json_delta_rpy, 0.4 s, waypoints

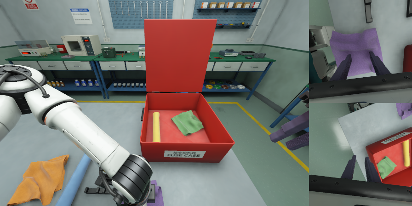R 335 -376 1052, 14 14 -98, 49 85 19, 30. L 236 44 824, 0 1 -100, 100 0 0, 61. Base. Head 0 36. Camera 157 0 1317, 81 0 -59, 0 -100 0

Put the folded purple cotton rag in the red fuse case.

{"right": {"position": {"x": 0.0, "y": 0.0, "z": -0.1}}, "left": {"position": {"x": 35.3, "y": -0.6, "z": 37.3}, "grip": 0.53}, "head": {"pan": 0.0, "tilt": 0.1}}
